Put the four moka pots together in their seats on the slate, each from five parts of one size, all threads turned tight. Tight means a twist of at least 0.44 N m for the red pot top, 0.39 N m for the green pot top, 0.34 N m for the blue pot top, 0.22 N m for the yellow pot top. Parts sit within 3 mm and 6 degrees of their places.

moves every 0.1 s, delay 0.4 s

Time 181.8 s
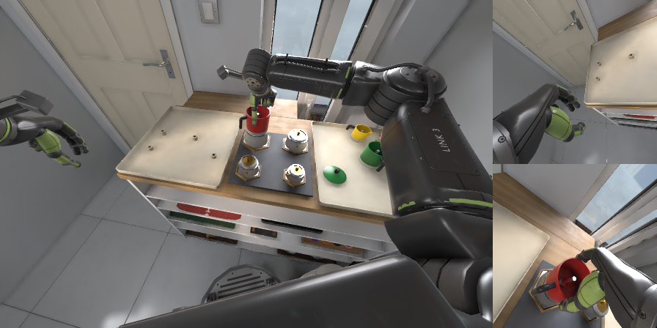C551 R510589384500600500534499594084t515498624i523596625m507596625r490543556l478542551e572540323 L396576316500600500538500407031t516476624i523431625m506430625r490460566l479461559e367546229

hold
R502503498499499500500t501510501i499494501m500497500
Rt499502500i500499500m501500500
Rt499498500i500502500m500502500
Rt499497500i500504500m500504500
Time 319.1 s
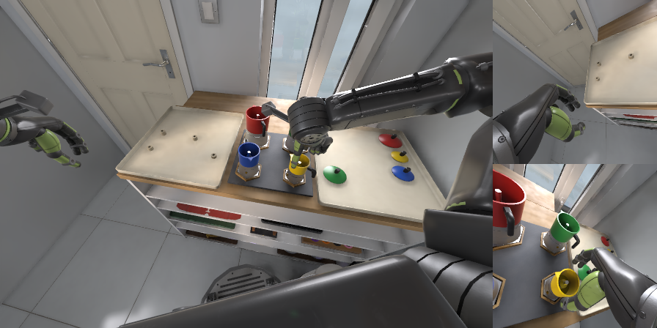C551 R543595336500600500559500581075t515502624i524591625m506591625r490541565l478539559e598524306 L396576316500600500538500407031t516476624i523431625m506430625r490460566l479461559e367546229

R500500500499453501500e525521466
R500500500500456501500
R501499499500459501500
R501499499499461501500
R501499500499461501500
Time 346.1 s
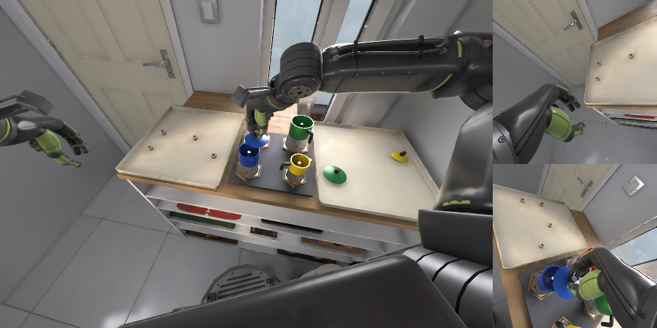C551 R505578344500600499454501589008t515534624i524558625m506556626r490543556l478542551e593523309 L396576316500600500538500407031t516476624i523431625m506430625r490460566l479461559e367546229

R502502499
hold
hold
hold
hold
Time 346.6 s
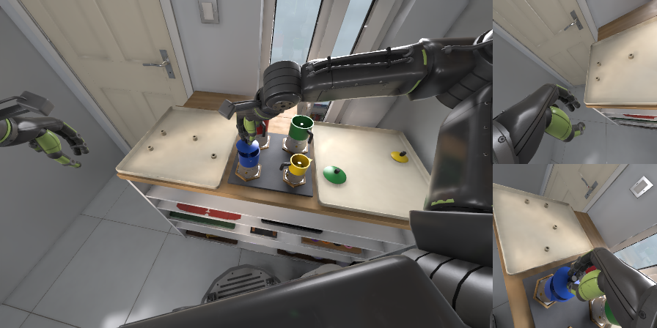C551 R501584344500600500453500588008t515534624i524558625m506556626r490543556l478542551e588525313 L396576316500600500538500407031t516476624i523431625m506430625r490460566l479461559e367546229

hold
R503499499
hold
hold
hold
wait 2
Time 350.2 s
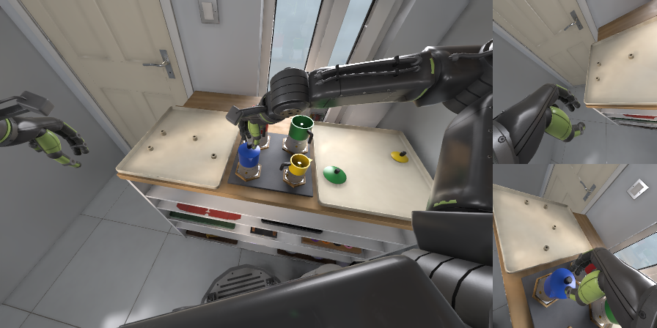C551 R503584343498600503453497588030t515524624i524569626m506570626r490540561l478539555e592526311 L396576316500600500538500407031t516476624i523431625m506430625r490460566l479461559e367546229

R555515496499509499500r500500502
R555516496499509499500r500500502e537524463
R554516496499508499500l500500501e532525461
R554516496499508499500e528526459
R553516497500509499500
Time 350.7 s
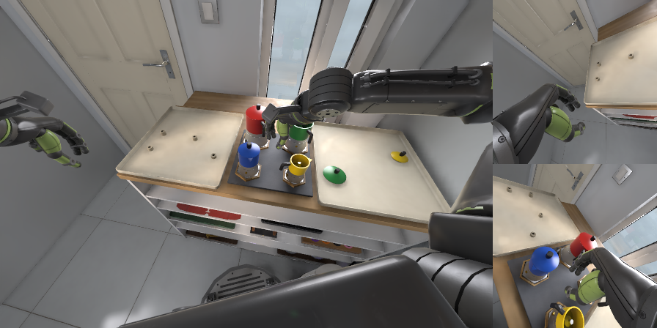C551 R524585342498600502463497593030t515524624i524569626m506570626r490540564l478539558e609531300 L396576316500600500538500407031t516476624i523431625m506430625r490460566l479461559e367546229

R553516497500509500500
R553517496499509500500
R552518496499509499500
R546520497499509499500
R533523498
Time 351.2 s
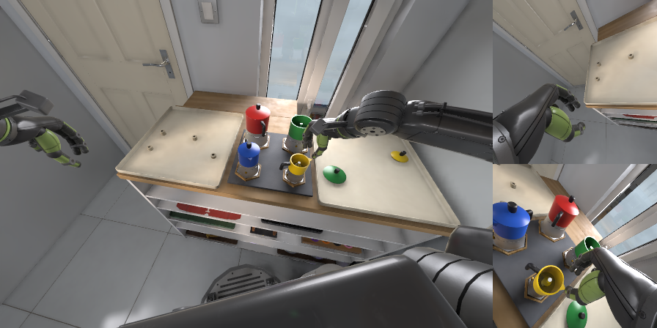C551 R553594341499600501478498598030t515524624i524569626m506570626r490540566l478539559e626546278 L396576316500600500538500407031t516476624i523431625m506430625r490460566l479461559e367546229

R520524499500502499500
R509516500
R502507500
hold
hold
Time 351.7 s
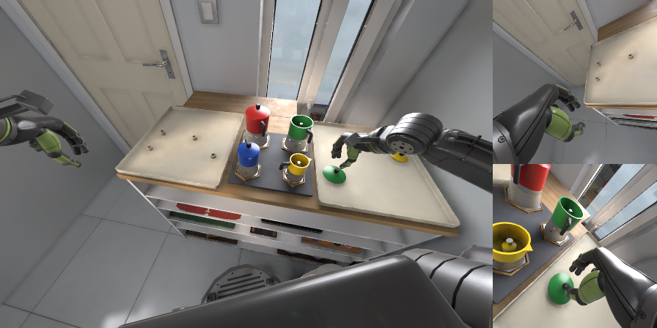C551 R578605340500600500493500600030t515524624i524569626m506570626r490540566l478539559e631557258 L396576316500600500538500407031t516476624i523431625m506430625r490460566l479461559e367546229

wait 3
R499499500
R498499500
hold
hold
R500499499
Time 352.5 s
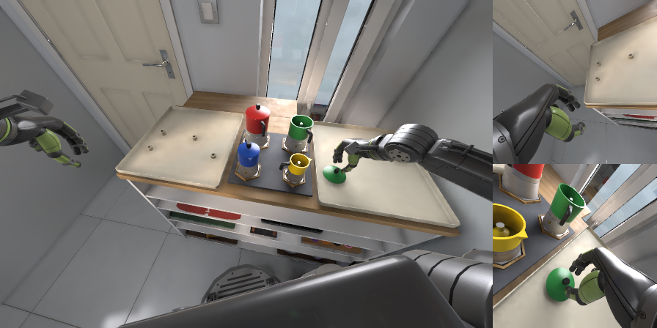C551 R581610340501600500494500600030t515524624i524569626m506570626r490540566l478539559e632558257 L396576316500600500538500407031t516476624i523431625m506430625r490460566l479461559e367546229

R500500499t500505500i500493500m500494500
R500508499
R500515500i500493499m500494499
R500515500t500504500i500493499m500494499
R500510500t500504500i500494500m500495500
R500505500t500504500m500496500
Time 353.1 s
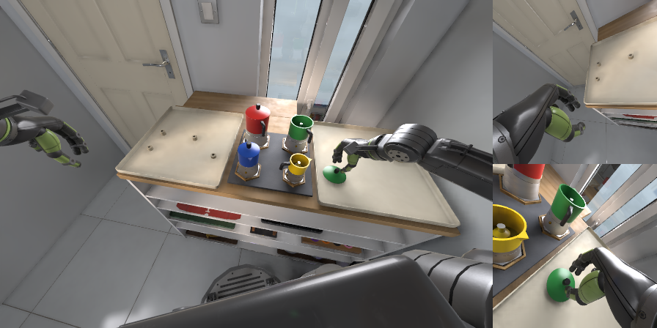C551 R580610340501600500494500600028t515525624i524568626m506569626r490540566l478539559e632557257 L396576316500600500538500407031t516476624i523431625m506430625r490460566l479461559e367546229

Rt500499500i500495500m500496500
Rt500499500i500497500m500495500
Ri500499499m500495500
Rm500498500
Rt500506499i499496499m500500499
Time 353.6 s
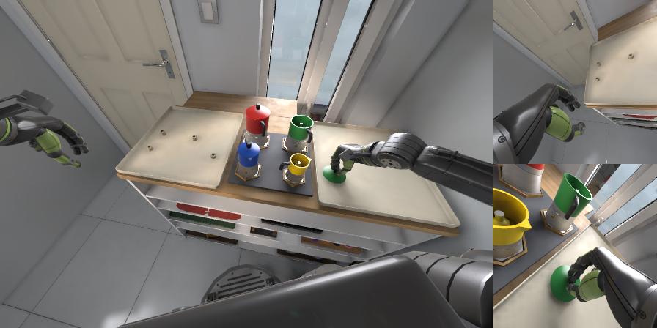C551 R580616340500600500493500600012t515531625i524557626m506559625r490540566l478539559e631557258 L396576316500600500538500407031t516476624i523431625m506430625r490460566l479461559e367546229

Rt501511497i499494499m500498498r500500497l501501498
R500497499
R499486499m500496498r500500497l501500497
R499472500i498494498r500500497l500500498
R496460503r500500497l500500498
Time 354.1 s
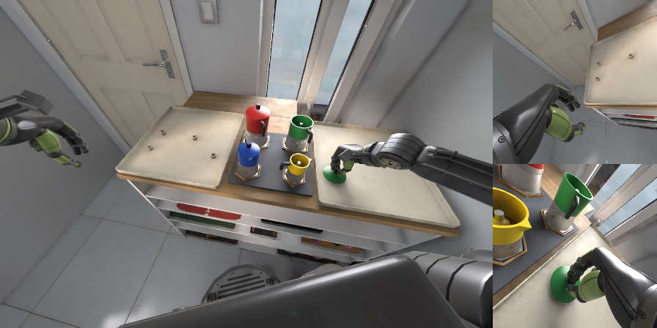C551 R580616340501600500493500600011t515530625i524556625m506556626r490540566l478539559e631557258 L396576316500600500538500407031t516476624i523431625m506430625r490460566l479461559e367546229

R493453507r500500497l500500498
R488453513t501509498m499495498r500500497l501501498
R484455519t501511497i499493497l501501498
R479460525t501512497r500501497l500501498
R476466529l500500498
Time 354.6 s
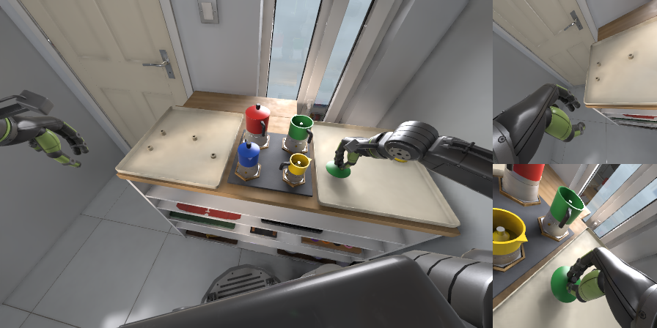C551 R580606341500600500494500600008t515532624i524555626m507556625r490540561l479540556e631557258 L396576316500600500538500407031t516476624i523431625m506430625r490460566l479461559e367546229

R473472532m500495498l500501498e482471541
R472476534r499501499
R471479536500500500500
R470484535
R472490532r500502499
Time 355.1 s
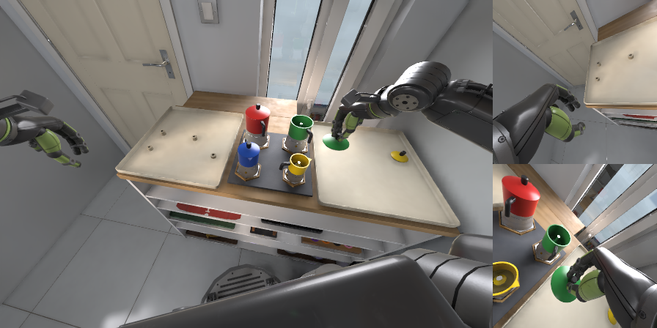C551 R570584352501600500494500600007t515533624i525554625m506556625r490541557l479541552e627547275 L396576316500600500538500407031t516476624i523431625m506430625r490460566l479461559e367546229

R477497527
R485506518
R492513510e491499509
R498512504
R500507501
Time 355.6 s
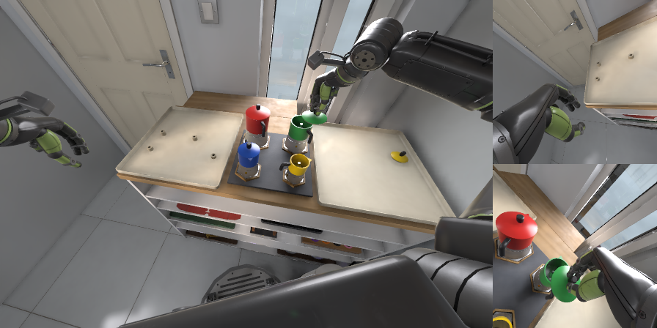C551 R555575371501600499494501600007t515533624i525554625m506556625r490542556l478542551e613535296 L396576316500600500538500407031t516476624i523431625m506430625r490460566l479461559e367546229

R500504499
hold
R501500499
hold
hold
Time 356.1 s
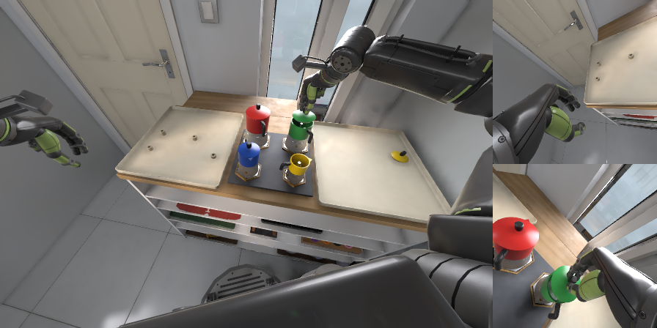C551 R550579377501600499494501600007t515533624i525554625m506556625r490543556l479542551e608534301 L396576316500600500538500407031t516476624i523431625m506430625r490460566l479461559e367546229

Rt502511497i497493498
R500499499
hold
R500499498
R501499498
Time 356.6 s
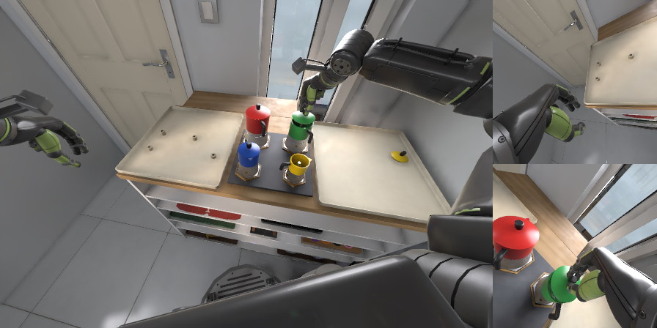C551 R550580377501600500494501600007t515533624i525554625m506556625r490543556l479542551e609534301 L396576316500600500538500407031t516476624i523431625m506430625r490460566l479461559e367546229

hold
hold
hold
hold
R500499499
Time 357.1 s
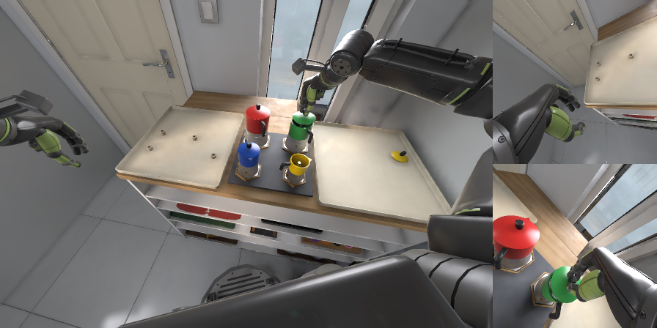C551 R550580377501600500494501600007t515532624i523554626m506556625r490543556l479542551e609534300 L396576316500600500538500407031t516476624i523431625m506430625r490460566l479461559e367546229

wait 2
R501501498501500503500
R501502497502500506500
R502503498502500505500
R501503499
R500504499t501511497i499492496m500496498
R500504499
R500504499
R501503499
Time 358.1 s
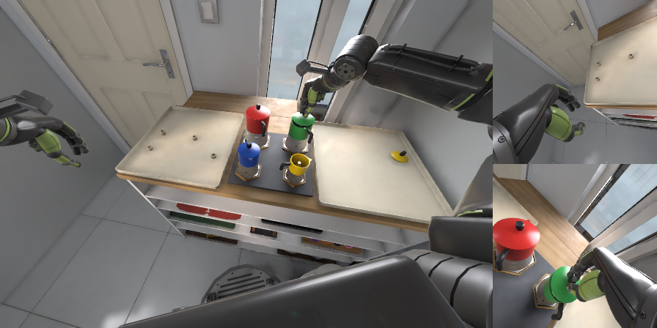C551 R550581376495600501494498600007t515532624i523554626m506556625r490543556l479542551e611536299 L396576316500600500538500407031t516476624i523431625m506430625r490460566l479461559e367546229

hold
R500501499
R500500499
hold
hold
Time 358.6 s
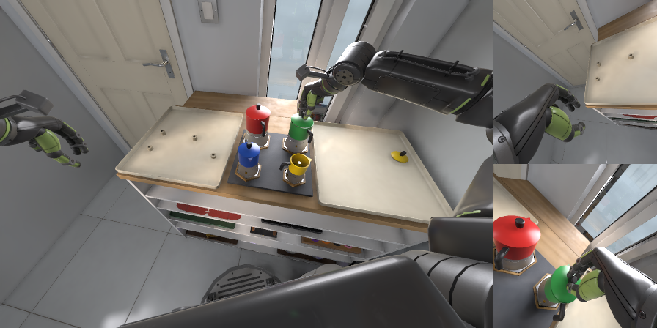C551 R550584376495600502494498600007t515532624i524553625m506556625r490543556l479542551e611537299 L396576316500600500538500407031t516476624i523431625m506430625r490460566l479461559e367546229

R501499499500499500500t501506499i499496499m500498499
Rt500501500i500499500m500499500
R500499499500499500500t500498500i500502500m500502500
R500499499t500496500i500504500m500504500
R500498499t500490500i500513500m500513500r500499502l500499501
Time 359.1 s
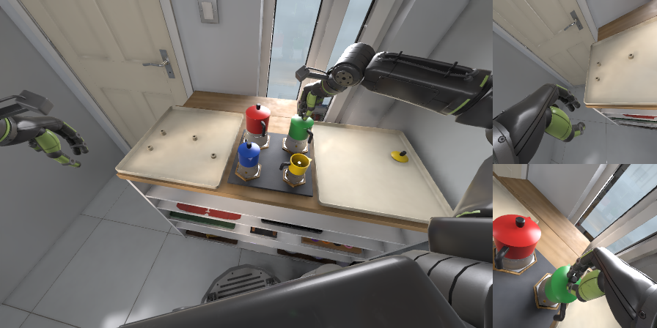C551 R550584376495600502493498600007t515532624i524553625m506556625r490543556l479542551e611537299 L396576316500600500538500407031t516476624i523431625m506430625r490460566l479461559e367546229

R500495499i499515500m500513500r500497503l501497503
R501486499t500496500i499511500m500508500r500498506l500498505
R503479498t500501500i499504500r500499504l500499503
R511482497l500500502
R521489496r500500502l501500502
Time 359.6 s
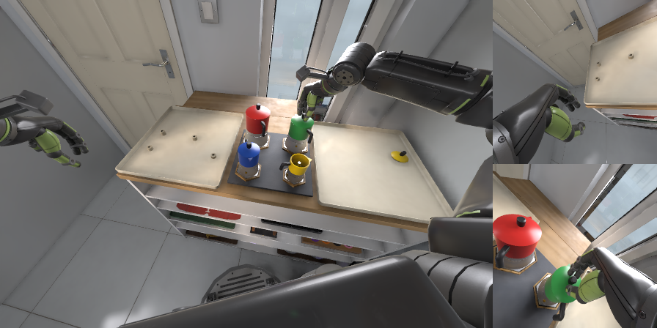C551 R550584376495600501492498600023t515525625i525562625m506564625r490542557l478541552e611537299 L396576316500600500538500407031t516476624i523431625m506430625r490460566l479461559e367546229

R534499494500504500500
R545507493500507499500r500500502e518508478
R549512492499507499500r500500502l500500502
R549512492500506499500r500500502
R549514492500506499500r500500502l500500502
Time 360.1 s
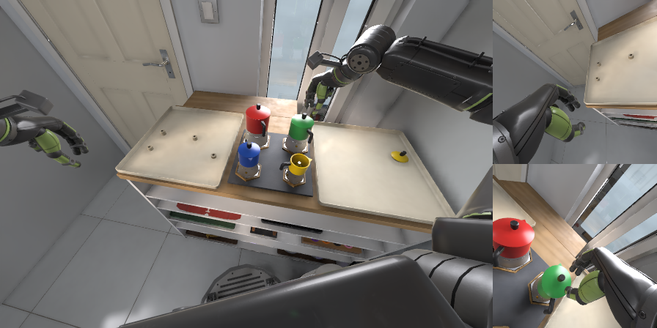C551 R559577375495600502494498600030t515524625i524569625m506569625r490540563l479539557e616538294 L396576316500600500538500407031t516476624i523431625m506430625r490460566l479461559e367546229

R549513492500506499500r500500502
R549513492499506499500
R549513492499506499500
R548512492500506500500
R548513491500506500500
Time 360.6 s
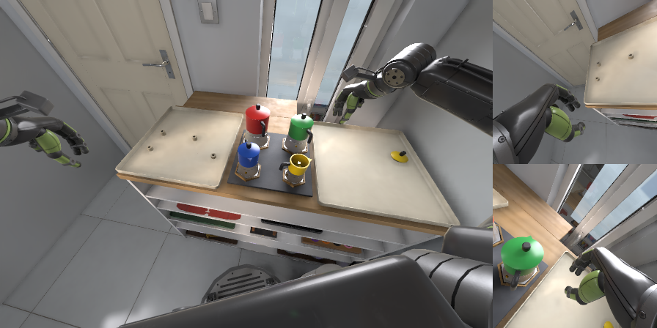C551 R583584372497600502505499600030t515524625i524569625m506569625r490540565l479539559e623544283 L396576316500600500538500407031t516476624i523431625m506430625r490460566l479461559e367546229

R549513491500506499500
R549512492500506499500
R548512492500506499500
R549513492500506499500
R549513492500506499500
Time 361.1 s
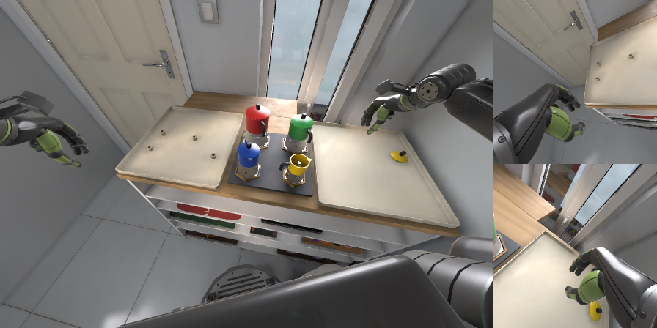C551 R610592368497600501517500599030t515524625i524569625m506569625r490540566l479539560e628550271 L396576316500600500538500407031t516476624i523431625m506430625r490460566l479461559e367546229

R548513493500506499500
R546515493500507499500
R541517493500507499500
R529518494
R517518497500501499500
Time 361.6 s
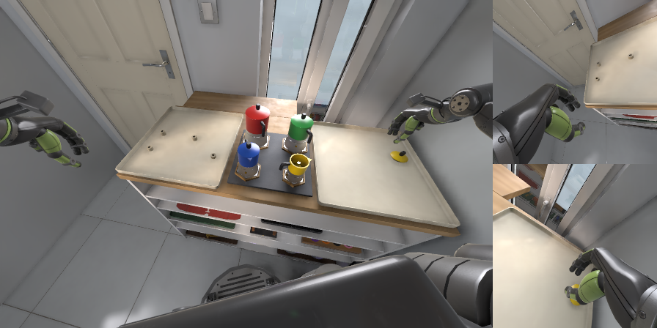C551 R637599364499600501527500596030t515524625i524569625m506569625r490540566l479539560e630553265 L396576316500600500538500407031t516476624i523431625m506430625r490460566l479461559e367546229

R507512499
R501505499
hold
hold
hold
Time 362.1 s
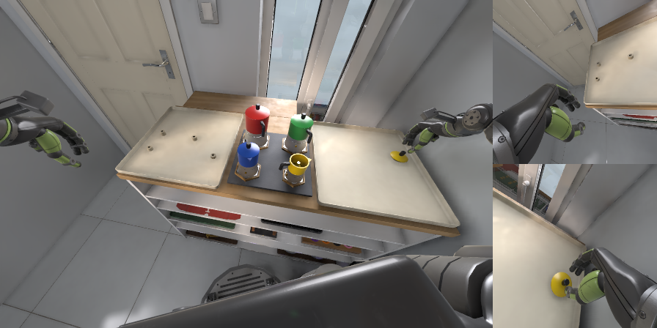C551 R654610362500600500534500594030t515524625i524569625m506569625r490540566l479539560e630553265 L396576316500600500538500407031t516476624i523431625m506430625r490460566l479461559e366546229

hold
hold
R498498500
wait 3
R499508499t500507499i500495500m500496500
R499516499
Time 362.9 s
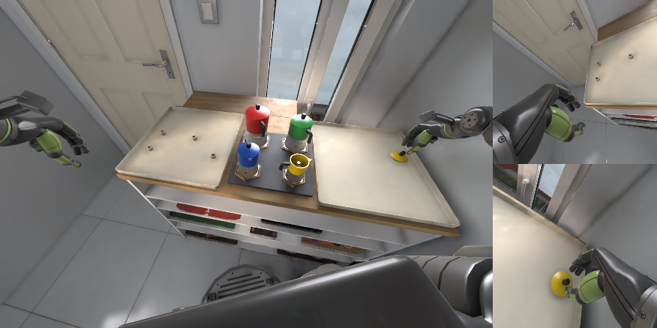C551 R654610362500600500535500594030t515524625i524569625m506569625r490540566l479539560e630553265 L396576316500600500538500407031t516476624i523431625m506430625r490460566l479461559e367546229

R500515500t500506500i500495500m500495500
R500510500t500503500i500495500m500495500
Rt500503500i500495500
R499500499t500504500i500495500m500495500
Rt500504500i500495500m500495500
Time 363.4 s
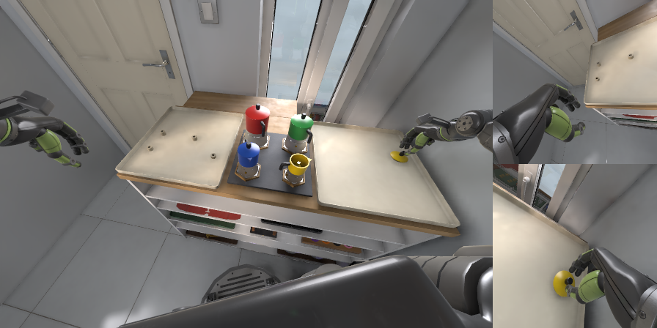C551 R653614362500600500534500594022t515529624i524565625m506566625r490540566l479539560e630553266 L396576316500600500538500407031t516476624i523431625m506430625r490460566l479461559e367546229

Rt500504500i500495500m500495500
Rt500501500i500498500m501500500
Rt501505498i499498499m500498499r500500499
Rt501510497i499497498m500496498r500500497l500500498
R499497499t501513496i499495498m499494497l501500497
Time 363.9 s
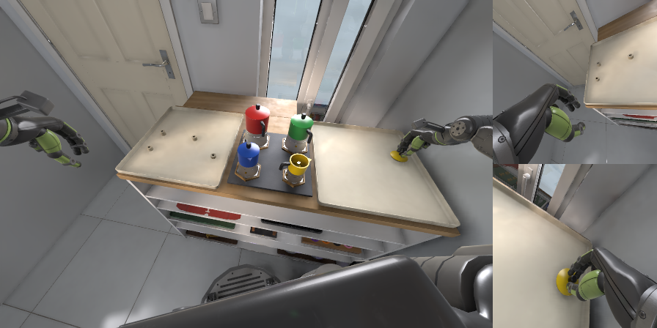C551 R653617362500600500534500594010t515533625i524558626m506559626r490540566l479539560e630553266 L396576316500600500538500407031t516476624i523431625m506430625r490460566l479461559e367546229

R498489499t501511497r500500497
R495479498t501511497i499494498r500500497l501501497
R485476495500498500500r500500497
R475478493500496500500r500500497l500500498
R467482492500491500500r500500497l500500498
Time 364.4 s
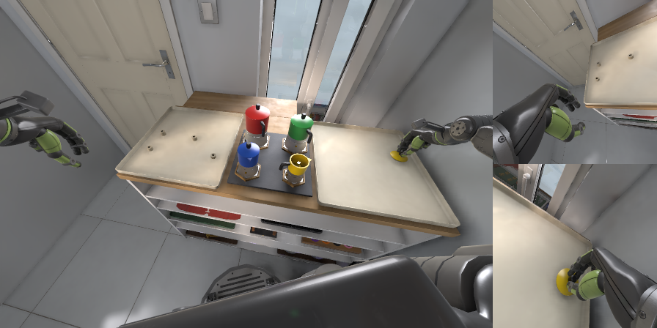C551 R653617362500600500534500594008t515535624i524558625m506559625r490540564l479539558e630553266 L396576316500600500538500407031t516476624i523431625m506430625r490460566l479461559e367546229

R461486490500486500500
R455487489499484500500r500501497l500501498
R451487488499484501500
R450487488499485501500
R449487488499485500500r499501499l500501499e500503494
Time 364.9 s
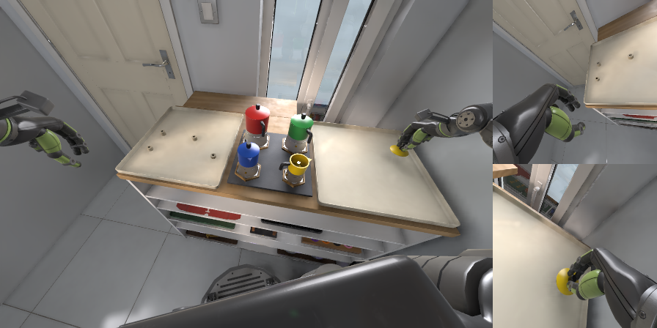C551 R644607360501600500528500596007t515536624i524557625m506559625r490540560l479540554e631554261 L396576316500600500538500407031t516476624i523431625m506430625r490460566l479461559e367546229

R449487488500485500500e500503498
R450487488500485501500e500502499
R450487488499485501500i498493498r500501499l500501499e500500503
R450488489499485501500e499499508
R450488489499485501500
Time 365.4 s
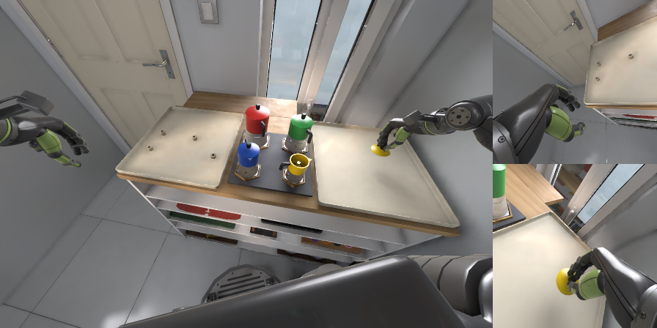C551 R618600354501600499499501600007t515536624i524557625m506559625r490541557l478541552e632555256 L396576316500600500538500407031t516476624i523431625m506430625r490460566l479461559e367546229

R449487488499485500500
R449487488500485500500
R449487488500485501500
R450487488499485501500
R451487488499485500500
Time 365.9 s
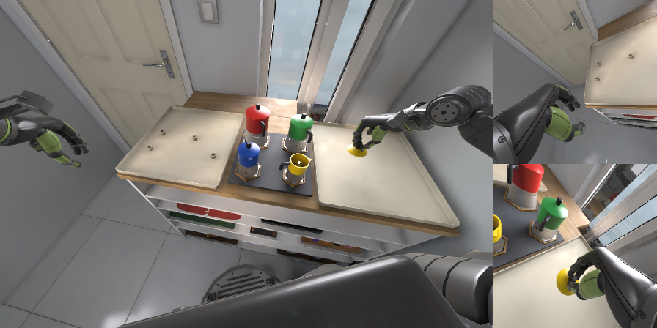C551 R591594348500600499471501596007t515535624i524557626m506558625r490543556l478542551e631555258 L396576316500600500538500407031t516476624i523431625m506430625r490460566l479461559e367546229

R451488489500485500500
R453489489500485501500
R460492491499486501500
R468496492499489501500e491491520
R477504494500493501500e493491513
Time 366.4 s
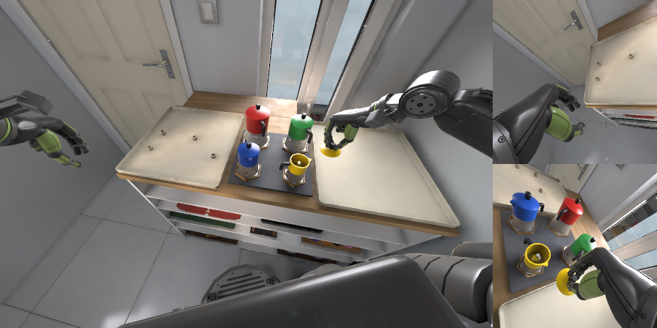C551 R563587341501600498446502584007t515535624i524557626m506558625r490543556l478542551e629551269 L396576316500600500538500407031t516476624i523431625m506430625r490460566l479461559e367546229

R485510495e496498508
R493510497e498502504
R498507499
R500504499
hold
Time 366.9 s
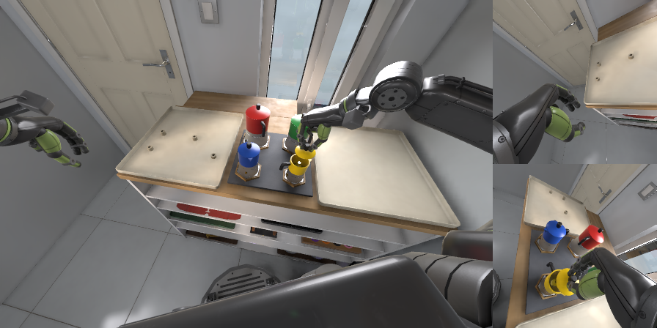C551 R543585337501600498428502570007t515535624i524557626m506558625r490543556l478542551e625546281 L396576316500600500538500407031t516476624i523431625m506430625r490460566l479461559e367546229

R501500499
hold
hold
Rt500510496m501496498
hold
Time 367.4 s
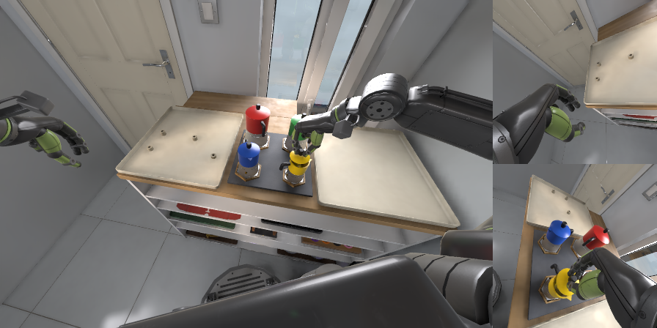C551 R541589336500600498428502569007t515535624i524557626m506558625r490543556l478542551e624547282 L396576316500600500538500407031t516476624i523431625m506430625r490460566l479461559e367546229

R501499499
R502499499
hold
hold
hold
hold
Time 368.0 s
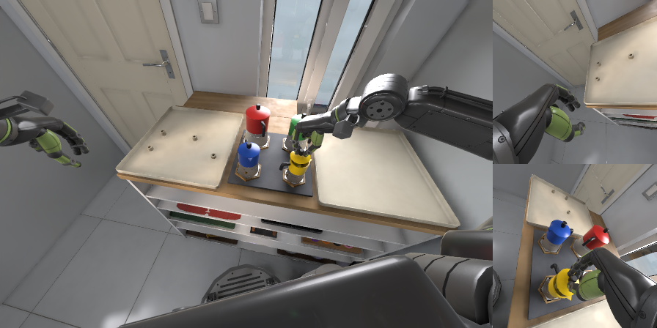C551 R541589336500600498428502569008t514535624i524557626m507559625r490543556l478542551e624547282 L396576316500600500538500407031t516476624i523431625m506430625r490460566l479461559e367546229

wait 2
R502501497501500503500
R504503496502500507500
R503505497t502511497
R501505498501500502500
R500505499
R500505500
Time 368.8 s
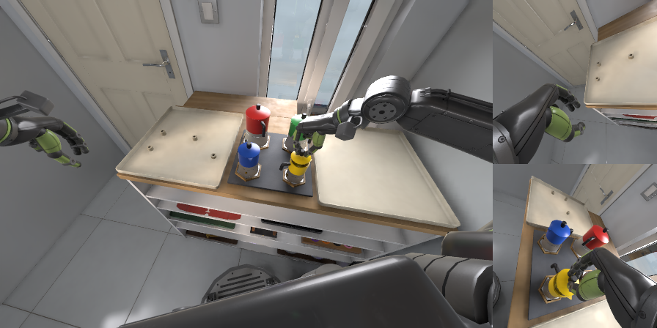C551 R542590336497600499428499570008t514535624i524557626m507559625r490543556l478542551e625547281 L396576316500600500538500407031t516476624i523431625m506430625r490460566l479461559e367546229

R500504500
R500502500
R500501499
hold
hold
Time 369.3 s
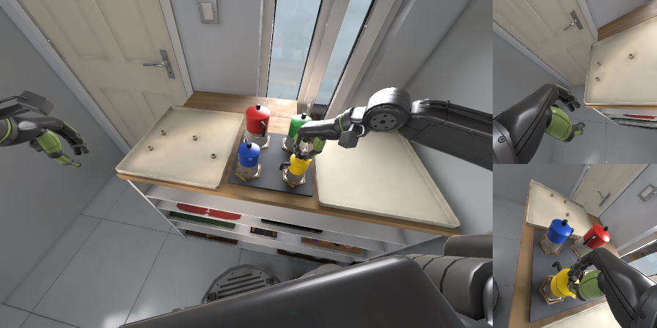C551 R542593336494600500428496569008t514535624i524557626m507559625r490543556l478542551e626549277 L396576316500600500538500407031t516476624i523431625m506430625r490460566l479461559e367546229

Rt502508498i499495498m499496499
R501501499500499500500t501503500i500498500m500499500
Rt500499500i500501500m500501500
Rt500497500i500503500m501503500
R500499499t500495500i500505500m500505500
R500495499t500489500i500513500m500511500r500500503l501498503
R500482499t501492500i500511499m500508500r500499504l501497504
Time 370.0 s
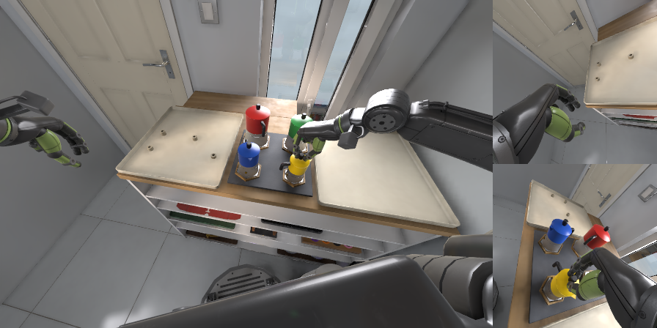C551 R542593336493600500428495569009t514535624i524557626m506559625r490543556l478542551e626549277 L396576316500600500538500407031t516476624i523431625m506430625r490460566l479461559e367546229

R502469498i500506499r500498507l500499504
R507457496r500499504l500499502
R512451492r500500504l501498503
R522452487r500500502l501498503
R531459484r500500502
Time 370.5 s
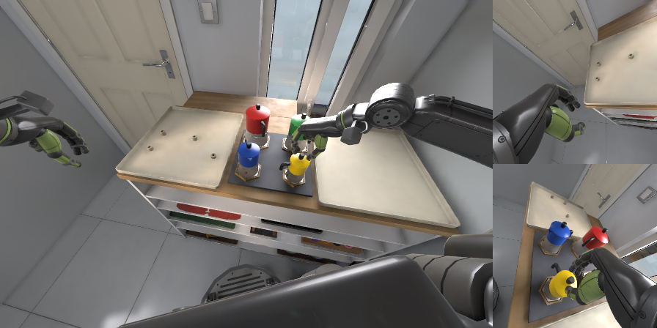C551 R543587335493600500428495569030t515524624i524570625m507570625r490541560l478540554e626548277 L396576316500600500538500407031t516476624i523431625m506430625r490460566l479461559e367546229

R538467480r500500502
R543474478l500501501
R543481478r500499501
R539487480l500501501
R528498486499501499500e502513481
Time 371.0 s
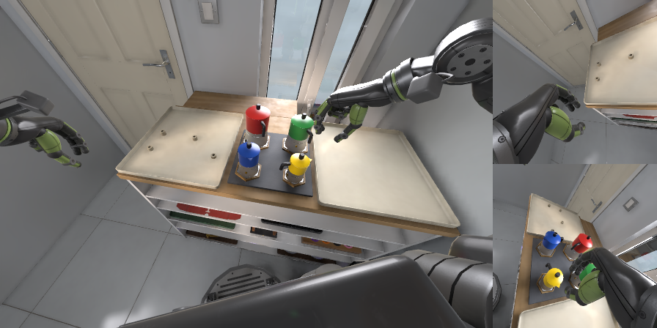C551 R554565330493600500428495569031t515524624i524569625m507570625r490541564l479538558e628548272 L396576316500600500538500407031t516476624i523431625m506430625r490460566l479461559e367546229

R517506492e501512488
R507506496
R501502499500500500500
hold
hold
